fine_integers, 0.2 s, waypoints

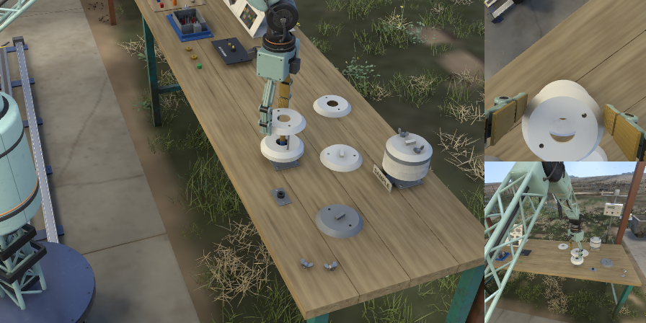R 537 -689 151, 0 0 -100, 99 11 0, 125. Base. Camera -789 -1374 1201, 66 40 -63, 52 -85 1
53666,-68915,15080,-20881,-23429,-52,12453,0,0,0

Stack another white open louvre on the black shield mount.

53667,-68915,14580,-20890,-23440,-43,11511,4,-1,0
